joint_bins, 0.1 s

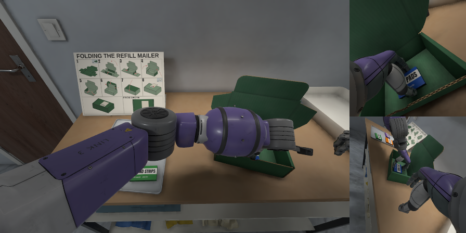R joints 89 77 -62 76 123 -74 -70, 482 -418 134, 4 8 -100, 46 88 9, 64, tips 15 7 124, 21 86 126, 4 86 126, -13 88 121. L joints 96 -10 -90 68 36 -79 81, 535 -183 23, -2 0 -100, -100 5 2, 54, tips 15 -4 124, 21 -74 125, 4 -73 125, -12 -72 121. Torso joints 434. Base. Head 14 42. Camera 166 20 473, 72 18 -67, 24 -97 0

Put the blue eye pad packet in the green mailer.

128 128 128 128 128 128 128 171 128 128 128 128 128 128 128 128 128 128 128 128 128 128 128 128 128 128 128 106 128 135 128 128 125 129 128 126 129 128 127 129 128 128 128 128 128 128
